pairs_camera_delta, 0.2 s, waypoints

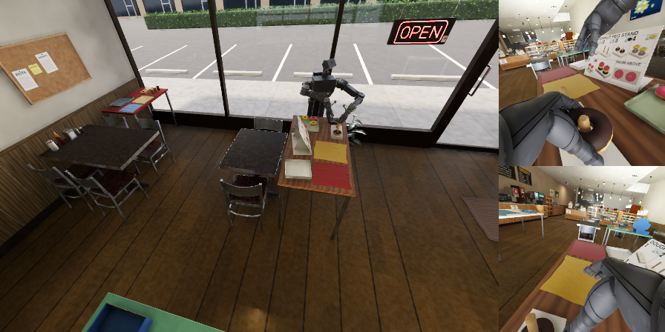R 904 -519 2245, 52 78 35, -39 58 -71, 81, tips 13 -18 100, 17 93 103, 3 97 101, -11 97 98, -24 95 81. L 1028 -524 2391, -46 55 70, 40 -58 71, 74, tips 12 4 105, 18 -85 106, 4 -81 105, -10 -78 102, -23 -78 91. Base. Camera 1401, -6 -74 -67

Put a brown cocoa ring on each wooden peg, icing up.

R: position x=+0 y=+0 z=+0 thumb thumb_x=+0 thumb_y=+1 thumb_z=+0 index index_x=+1 index_y=+4 index_z=-2 middle middle_x=+0 middle_y=-1 middle_z=+1 ring ring_x=+0 ring_y=+0 ring_z=+0 little little_x=+0 little_y=-1 little_z=+0 | L: position x=+4 y=+34 z=+32 rotation rx=+0.0 ry=+0.0 rz=-0.1 grip=-15 thumb thumb_x=+1 thumb_y=-8 thumb_z=+1 index index_x=+0 index_y=+3 index_z=+1 middle middle_x=+0 middle_y=+5 middle_z=+0 ring ring_x=+1 ring_y=+0 ring_z=+0 little little_x=+0 little_y=+0 little_z=+0 | base forward=+0 left=+0 turn_left=+0.0
